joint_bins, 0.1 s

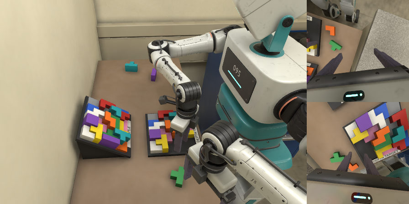R joints 82 6 -86 108 83 -95 -37, 322 44 71, 1 0 -100, -67 -74 -1, 48. L joints 96 72 -85 131 99 -97 80, 329 282 139, 0 0 -100, -34 94 0, 128. Torso joints 380. Base. Camera 526 560 778, -13 -73 -67, -99 17 1

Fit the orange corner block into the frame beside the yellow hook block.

126 121 128 127 127 127 159 85 128 128 128 128 128 128 128 255 128 128 128 128
